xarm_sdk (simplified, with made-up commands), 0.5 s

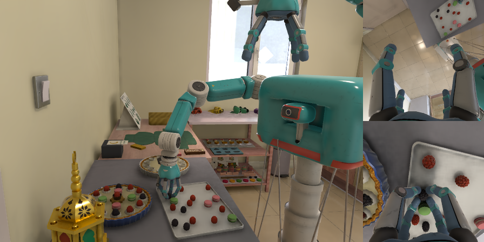R 553 -201 783, 0 0 -100, -70 72 0, 20, tips 0 -16 123, 15 0 124, 0 17 124, -18 0 123. L 523 220 1296, 0 0 -100, 0 -100 0, 126, tips 0 73 123, 73 0 123, 0 -73 123, -73 0 123. Base. Camera 952 605 1272, -47 -85 -21, -88 48 2
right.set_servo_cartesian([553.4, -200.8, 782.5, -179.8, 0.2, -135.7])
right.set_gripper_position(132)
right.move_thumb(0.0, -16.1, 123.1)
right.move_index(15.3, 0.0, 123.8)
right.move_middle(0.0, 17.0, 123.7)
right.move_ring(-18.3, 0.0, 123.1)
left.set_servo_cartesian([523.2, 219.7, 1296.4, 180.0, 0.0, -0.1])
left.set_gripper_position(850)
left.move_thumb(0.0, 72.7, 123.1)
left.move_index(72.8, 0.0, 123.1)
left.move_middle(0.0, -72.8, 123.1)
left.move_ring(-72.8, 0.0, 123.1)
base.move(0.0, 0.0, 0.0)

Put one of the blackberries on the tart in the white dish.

right.set_servo_cartesian([553.3, -200.9, 783.0, -179.8, 0.2, -135.7])
right.set_gripper_position(19)
right.move_thumb(0.0, -12.4, 121.4)
right.move_index(7.9, 0.0, 121.2)
right.move_middle(0.0, 9.6, 121.1)
right.move_ring(-12.6, 0.0, 121.2)
left.set_servo_cartesian([523.2, 219.6, 1296.3, 180.0, 0.0, -0.1])
